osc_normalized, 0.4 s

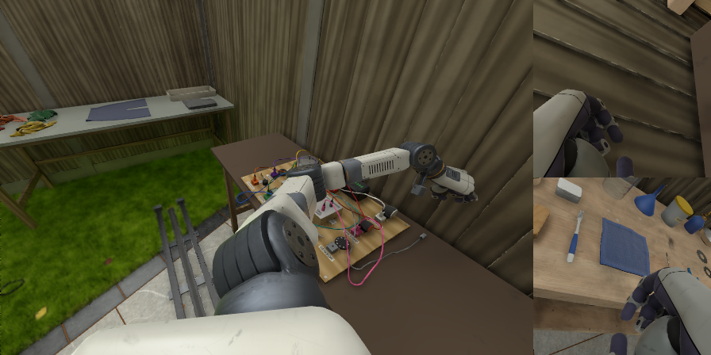R 391 -470 1064, 0 0 -100, 100 0 0, 6, tips 18 32 106, 18 62 108, 7 44 74, -10 40 66, -22 39 59. L 675 514 992, 44 20 -88, -75 61 -24, 7, tips 17 -31 107, 18 -63 108, 6 -44 74, -10 -40 66, -21 -40 59. Base. Head 85 36. Camera 57 88 1430, 7 80 -59, 100 -9 0

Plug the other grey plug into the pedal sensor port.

[0.000, 0.000, 0.000, 0.000, 0.000, 0.000, 0.86, 0.000, 0.000, 0.000, 0.000, 0.000, 0.000, 0.000, 0.000, 0.000, 0.000, 0.000, 0.000, 0.000, 0.000, 0.000, 0.000, 0.000, 0.000, 0.000, 0.000, 0.000, 0.84, 0.000, 0.000, 0.000, 0.000, 0.000, 0.000, 0.000, 0.000, 0.000, 0.000, 0.000, 0.000, 0.000, 0.000, 0.000, -0.181, 0.385, -0.125, 0.000, 0.000]
